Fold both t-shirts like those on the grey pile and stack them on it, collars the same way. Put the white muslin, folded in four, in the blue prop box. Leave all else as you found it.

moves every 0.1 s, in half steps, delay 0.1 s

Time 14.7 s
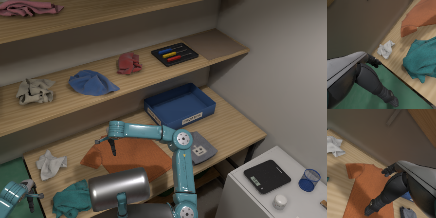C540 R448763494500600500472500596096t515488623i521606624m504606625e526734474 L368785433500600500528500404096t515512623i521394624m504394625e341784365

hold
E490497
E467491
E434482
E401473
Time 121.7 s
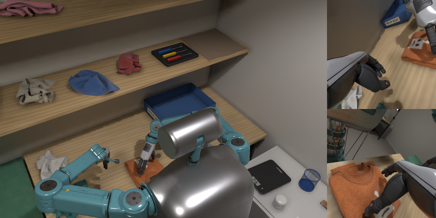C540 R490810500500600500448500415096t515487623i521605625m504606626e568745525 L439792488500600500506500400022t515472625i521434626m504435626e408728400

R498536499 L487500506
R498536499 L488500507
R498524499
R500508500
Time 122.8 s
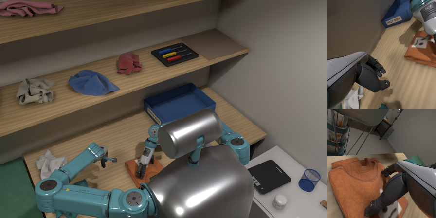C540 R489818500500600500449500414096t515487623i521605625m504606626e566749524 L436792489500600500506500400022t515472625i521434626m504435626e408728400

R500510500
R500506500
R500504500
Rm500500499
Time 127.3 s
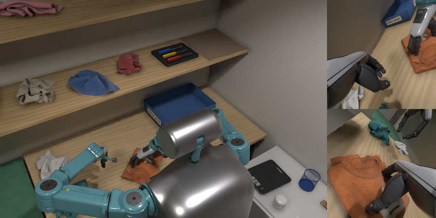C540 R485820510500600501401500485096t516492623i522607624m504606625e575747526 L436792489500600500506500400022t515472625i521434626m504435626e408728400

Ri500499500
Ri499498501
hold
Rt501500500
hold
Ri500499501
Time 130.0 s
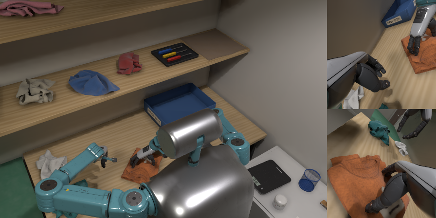C540 R485820510500600501401500485096t516492623i522608623m504607625e575747526 L436792489500600500506500400022t515472625i521434626m504435626e408728400

Ri500498501
Ri500499500
Rt500500499m500499500
hold
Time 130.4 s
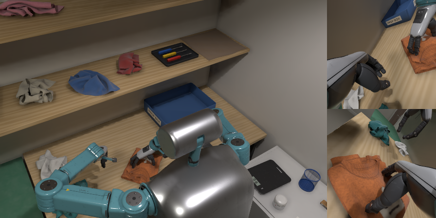C540 R485820510500600501401500485096t516492623i521606624m504607625e575747526 L436792489500600500506500400022t515472625i521434626m504435626e408728400

Rt500501500
hold
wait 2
R502504501498502499500
R502504501498510499500
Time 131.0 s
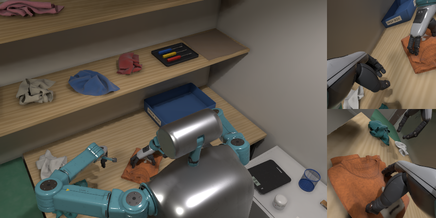C540 R485820510500600500401500485096t516492623i521606624m504606625e575747526 L436792489500600500506500400022t515472625i521434626m504435626e408728400

R501504503501516498500
R501504503501518498500
R500502504500520500500i500498500
R500504504500524500500i500497501m499500501
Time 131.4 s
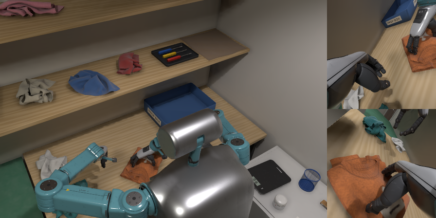C540 R484820510500600500400500496096t515493623i521606624m504606625e576749526 L436792489500600500506500400022t515472625i521434626m504435626e408728400

R500504504501526498500i500496501
R501504503499526497500i500496501
R500504504498526499500t501501500i500495501m499499500
R500504504500528500500i500495501
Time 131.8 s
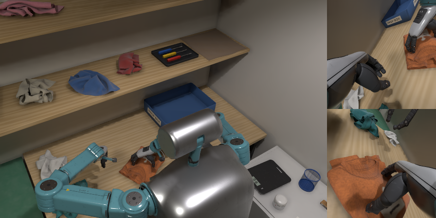C540 R484820511500600500401500514096t515493623i521602625m504607626e577752524 L436792489500600500506500400022t515472625i521434626m504435626e408728400

R500504504501528498500i500495501
R501504503499528497500i499494502
R500504504499530497500t502500501i499494502
R501504503499532497500
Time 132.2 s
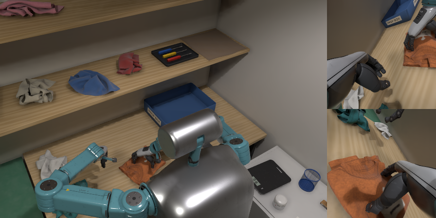C540 R484820511500600500406500534093t516493623i521598626m504606625e577756523 L436792489500600500506500400022t515472625i521434626m504435626e408728400

R501504503501532498500
R501506503501532498500t501500500m499501500
R500504504498534499500t501500499i500498500
R501504503498534499500m499502500
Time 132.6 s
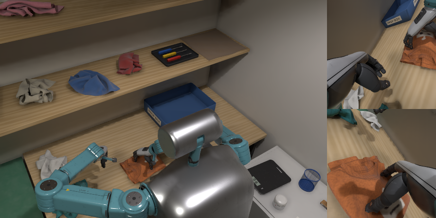C540 R484820512499600500416500554093t516493624i520595627m504605626e575760521 L436792489500600500506500400022t515472625i521434626m504435626e408728400

R502504504501534498500i500499500
R501504503501534498500
R501504503499534497500i501499500
R501504503499534497500m500502499
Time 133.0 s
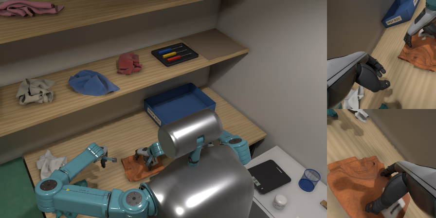C540 R484820512499600500432500573093t516493623i520596626m504606626e571764518 L436792489500600500506500400022t515472625i521434626m504435626e408728400

R501504503499534497500t500499500i500499500
R501504503499534497500
R501504503499534497500
R502504501500532500500
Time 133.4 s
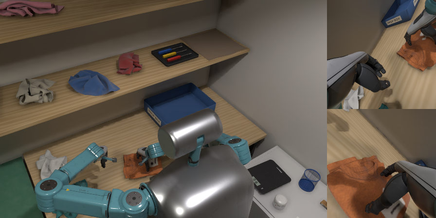C540 R483820513500600500451500587094t516492623i521596626m504606625e567767515 L436792489500600500506500400022t515472625i521434626m504435626e408728400

R502504501500532500500i500498501
R502504501499534497500
R500504500499532497500i500497501
R503504499498530499500m499501500
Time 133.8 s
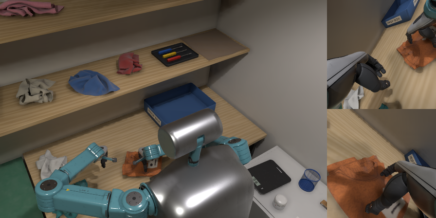C540 R483820513499600500473500596094t516492623i521596627m504607625e562770511 L436792489500600500506500400022t515472625i521434626m504435626e408728400

R504504500498530499500i499498500
R503506499499530497500i499499500
R503504499499530497500i499500500m499501501
R503504499498528499500
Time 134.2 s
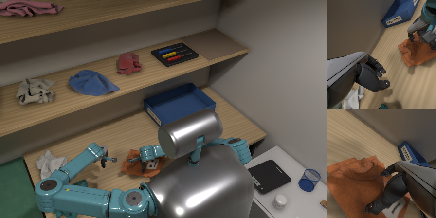C540 R484820514499600500494500600094t516492623i521596627m504607625e557772508 L436792489500600500506500400022t515472625i521434626m504435626e408728400

R503504499498528499500
R504504500498526499500i500500499
R503504499498524499500
R503504499498524499500
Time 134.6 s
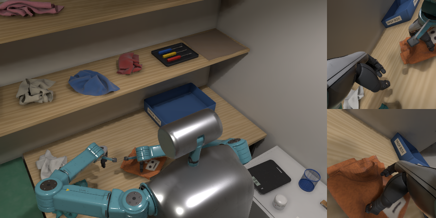C540 R484820514499600500513500599095t516492623i520597626m504607626e553773504 L436792489500600500506500400022t515472625i521434626m504435626e408728400

R503504499498522499500i500499501
R503504499498520499500i500497502
R501504498498518499500i501497501m500500499
Rt501500500
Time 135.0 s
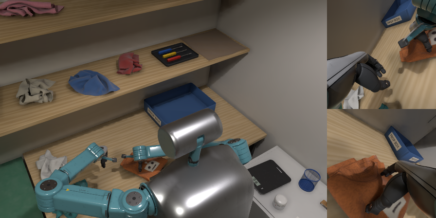C540 R484820514499600500528500596095t516492623i521597627m504607626e550774502 L436792489500600500506500400022t515472625i521434626m504435626e408728400

R501504498498504499500i500500499
Rt502500500
R501504498
Ri500499501
Ri500498501m499499500
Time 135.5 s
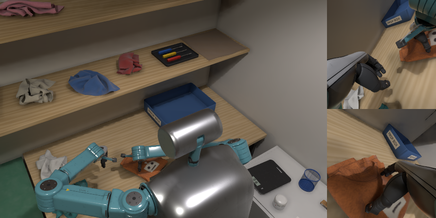C540 R484820514499600500531500595095t516492623i521597626m504607625e549774501 L436792489500600500506500400022t515472625i521434626m504435626e408728400

hold
hold
R501482498m500500501e495480518
R499462497i499499500e489446543 Le501494503
R501454498499498497500t500499501i499502500e488436545
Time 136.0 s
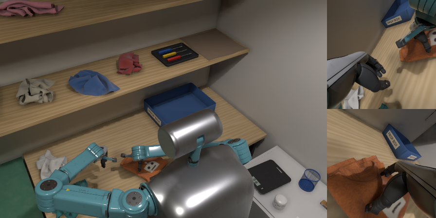C540 R484819514499600500531500595094t517492623i521596627m504606625e548772502 L436792489500600500506500400022t515472625i521434626m504435626e408728400

R503458499498494496500t498497501i500508498e492444535
R502466501497488498500t498497500i501508498e501454532
R501472503498480499500t499498500i501505499e508458531
R503476507500476500500i500505499e514458530
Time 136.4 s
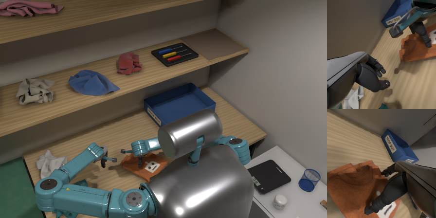C540 R484810513500600500527500596096t516489623i521601626m504606626e547760510 L436792489500600500506500400022t515472625i521434626m504435626e408727400

R503478507500474500500e517458530
R506480509498474499500e522466526
R507482512498472499500e527476524
R506482513500470500500
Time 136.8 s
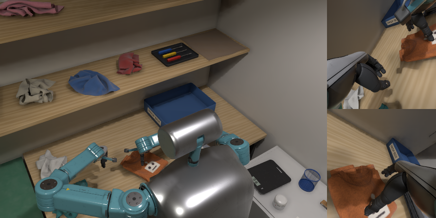C540 R485805515501600500508500600096t515488623i521605625m504606626e551752517 L436792489500600500506500400022t515472625i521434626m504435626e408727400

R506484516500470500500
R506486516500470500500
R508488517500470500500
R507490519500470500500
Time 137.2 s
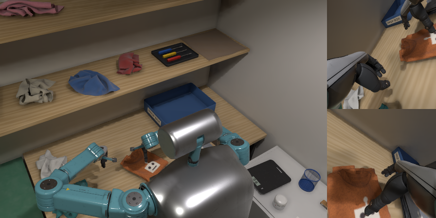C540 R487802518501600500486500599096t515488623i521604625m504606626e557748521 L436792489500600500506500400022t515472625i521434626m504435626e408727400

R507492519500470500500
R506492516500470500500
R506494516500468500500
R506494516499468502500
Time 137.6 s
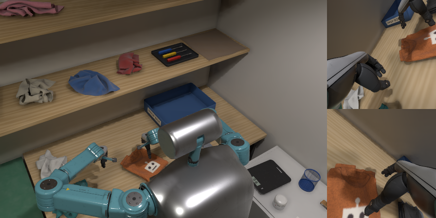C540 R488800522501600500464500593096t515488623i521604625m504606626e565745525 L436792489500600500506500400022t515472625i521434626m504435626e408727400

R505496518497470501500
R504496517498470499500
R503494518500470500500
R504494519500472500500
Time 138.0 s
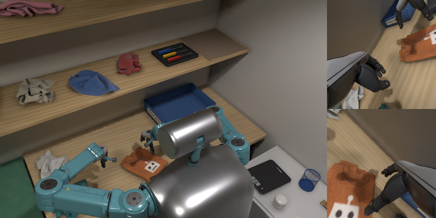C540 R489799525501600500443501582096t515488623i521604625m504606626e573743527 L436792489500600500506500400022t515472625i521434626m504435626e408727400

R504496519500472500500
R505498518500472500500
R505498518499474502500
R503498518499476502500
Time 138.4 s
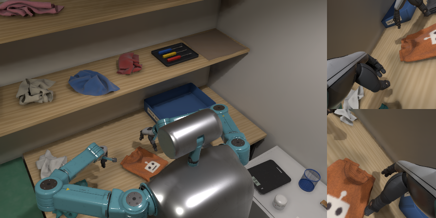C540 R490798529501600500427501568096t515488623i521604625m504606626e579741528 L436792489500600500506500400022t515472625i521434626m504435626e408727400

R503498518500476500500
R504498517500478500500
R503498514500480500500
R503500514500480500500
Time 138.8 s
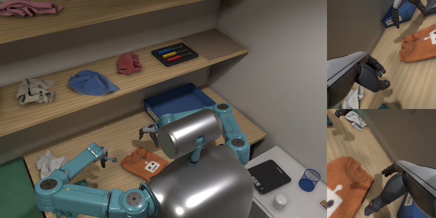C540 R491798533501600500416501555096t515488623i521604625m504606626e583740528 L436792489500600500506500400022t515472625i521434626m504435626e408727400

R503500514500482500500
hold
hold
hold
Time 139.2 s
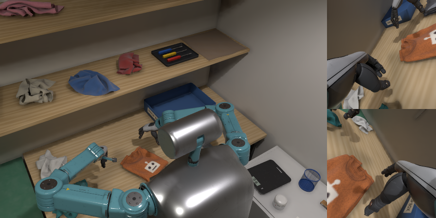C540 R491797535501600500410501544096t515488623i521604625m504606626e585739529 L436792489500600500506500400022t515472625i521434626m504435626e408727400

hold
R494504501t500502501i500497501m500497500 L515502510500494500500t500502500i500499500m500498500
R492504502500498500500t500508502i500492501m500492500 L529506518500490500500t500507500i500493500m500492500
R489506502t500512501i500489500m500489499 L537508524500488500500t500513500i500488500m500487500
R487508501500498500500t500513501m500489500 L540510526500486500500
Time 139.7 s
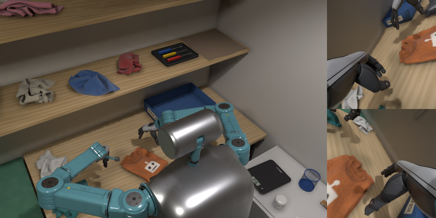C540 R490798536501600500410501544096t515490624i521600626m504603626e584739529 L439793491500600500509500400027t515474625i521432626m504432626e409728403

R488510500500498500500t500509500i501495498m500488500 L543512525500484500500
R488510500499498502500i501493499m500488500 L542514527502484501500
R487512501499498502500t500503498i500488500m500488500 L542516527502484501500
R487512501500496500500t500508499i500494500m500495500 L539518527500482500500e524512556
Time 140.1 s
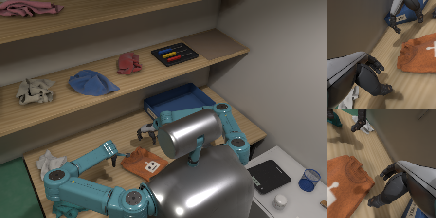C540 R488800536501600500410501543069t516504625i521589625m504587625e582740528 L448795497500600500520500402048t515485625i521422626m504422626e412731414

R488516500t500510500i500495500m500495500 L536520525500482500500
R488516500502498501500t500503500i500497500m500498500 L533520523500482500500
R489518498499498502500t500512499i500488499m500493499 L528522523500482500500
R491518499499498502500t500503500i500498500m500499500e491502499 L524524522500482500500
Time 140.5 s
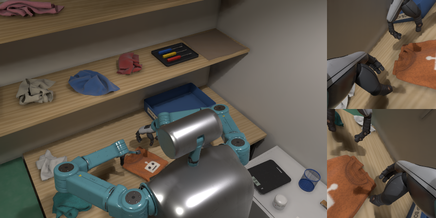C540 R485803536500600500409500541053t516512625i521580625m504580625e579742528 L456800502500600500533500406048t515485625i521422626m504422626e417734425

R493518500500498500500t500509499i500495499m500497499 L519526519500480500500
R491518499499498497500t500498500i500504500m500502500 L515526517498480499500
R492522497498500496500 L514526516497482498500
R494522498499500497500i500504501 L512530515497482498500
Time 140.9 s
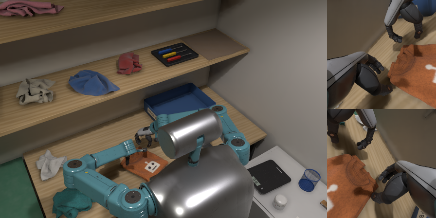C540 R483807536501600499408501539041t516519624i521575625m504577625e577743527 L460805506501600499547499412048t515485625i521422626m504422626e422739432

R496522500499500497500 L509530513498482499500
R497522498499500497500 L507528512498484499500
R497522498499500497500 L504526509498486499500e520510517
R496518500499500497500 L503522507498488499500
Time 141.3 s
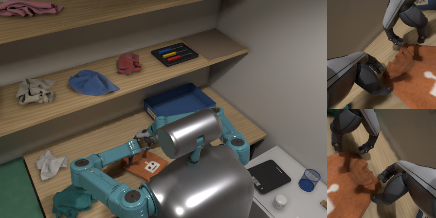C540 R482812535503600499408504539048t515516624i521579626m504578625e574745527 L462811509502600497558496418048t515485625i521422626m504422626e427744437

R497510501 L501512503
hold
hold
L500500500
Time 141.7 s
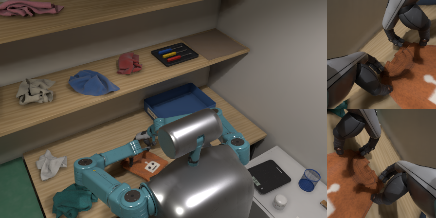C540 R482814535505600498408505539048t515516624i521579626m504578625e572746526 L462814510503600496562495422048t515485625i521422626m504422626e429745439

R500502500 L500502500
R500510500 L500508500
R500518500 L500514500
R502520501 L500520500
R501520498 L500522500
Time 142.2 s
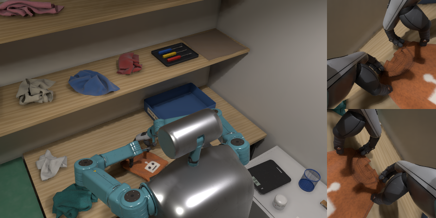C540 R482817535505600498408505539048t515516624i521579626m504578625e572747526 L462816510503600496562495422048t515485625i521422626m504422626e430746439

R501520498 L500522500
R500520500 L500518500
R500516500
R500510500 L500502500
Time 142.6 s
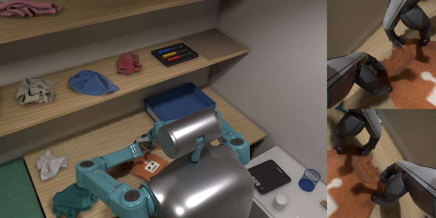C540 R482821535504600498408505539048t515516624i521578626m504578625e572750525 L462820510503600496562495422048t515485625i521422626m504422626e431748439

hold
Rt499500501m500500501 L500504500
L500506500i501500500
R501506498m500501501
L500506500
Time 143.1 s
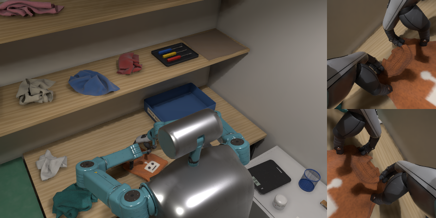C540 R482821535504600498408504539048t515515625i521578625m504578625e572750525 L462820510503600497562496422048t515485624i521422626m504422626e431749439

hold
R502506501t500500499
L500506500
Rm500502500 Li500500499m501500499
hold
Ri500501500
Lm500499500
Li500500501
Rt500503500i500498500m500498500 Lt500497500i500502501m500502501
R503506499t500505500i500495500m500495500 L502506497t500495500i500504501m500504501
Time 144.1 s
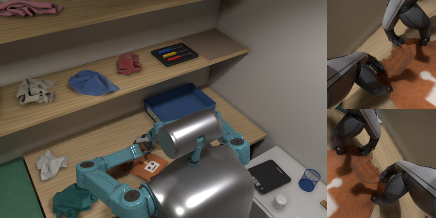C540 R482821535504600498408504539048t515515624i521578625m504578625e572750525 L462821510503600497562496422048t515485625i521422625m505422625e431749439

R507506497 L503506495t500495500i500505500m500504500
R509508496i500495500m500495500 L504506493t500495500i500505500m500505500
R508508498t500504500i500495500m500495500 L504506493t500495500i500505500m500505500
R508506498t500503500i500495500m500495500 L504506493t500495500i500505500m499505500
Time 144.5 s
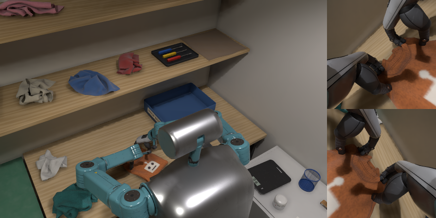C540 R483821535504600498408504539040t515519624i521574625m504574625e573750525 L463821510503600497562496422041t515481625i521425625m505426625e431749439

R508506498t500503500i500495500m500495500 L504506493t500495500i500505500m499505500
R508508498t500503500i500495500m500495500 L504506493t500495500i500506500m500505500
R509508496t500503501i500495500m500495500 L504508493t500495500i500506500m500505500
R511508498t500503501i500494500m500495500 L504508493t500495500i500506500m500506500
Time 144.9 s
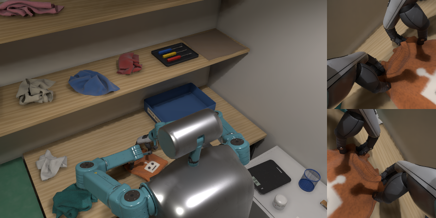C540 R484821534504600498408504539030t515523624i521568626m504568625e574750525 L464821508503600497562496422031t515476625i521429626m504432626e431749438

R510508499t501503501i500494500m500495500 L503506492t500494500i500507500m500506500
R508508498t501504500i500494500m500495500 L503506492t500494500i500508500m500506500
R509508496t500504500i500493500m500495500 L504508493t500494499i500508499m500506499
R511508498t500504500i500493499m500495500 L505508492t500493499i500509499m500506499
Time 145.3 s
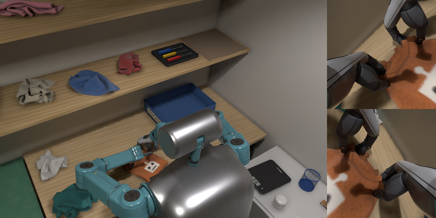C540 R485821534504600498408504539019t515528624i521562626m504562625e575750525 L465820507503600497562496422020t515471625i522435626m504438626e430750438

R511508498t500504500i500492499m500494500 L505506492i500504499m500506499
R511508498t500504500i500492499m500494499 L504506493t500494500m500506500
Rt500505500i500492499m500494499 L504508493t499494500m500506500
Rt500506500i499497499m500493499 Lt499493499m500506499
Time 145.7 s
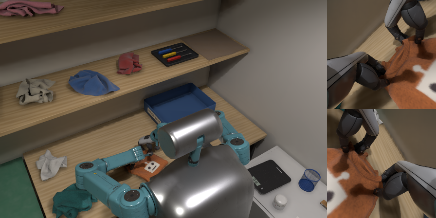C540 R486821533504600498408504539010t515531625i522557627m504557626e576750525 L466820506503600497562496422012t516468625i522438626m504444626e430750438

R506510499t500501500 Lt499499499m501508499
Rt500504499i499496499m500498499 L500508496t500490497i499507498m501505498
Rt501517495i499486496m501494497 Lt502477492i499515495m501509495
R504508500t503529488i498478491m501490494 Lt503465484i498521491m501512492
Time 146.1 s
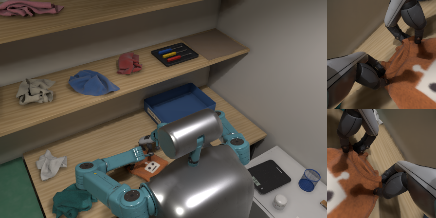C540 R486820533504600499408504539009t515532625i521556627m504554627e577750525 L466820506503600497562496422008t516467625i522439626m504447627e430750438

R504508500t504537482i498473486m501486492 Lt504465482i498521490m501513492
Ri497475487 Lt503466483
L498506499
Lt501466483i492516493
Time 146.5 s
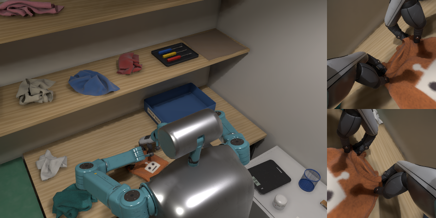C540 R487821533504600498408504539004t515535624i521553626m505554626e577750525 L466821506503600497562496422002t519463624i528445624m507446626e430750438

Ri498475487
Li494517492
Ri498474487 Li499519491
hold
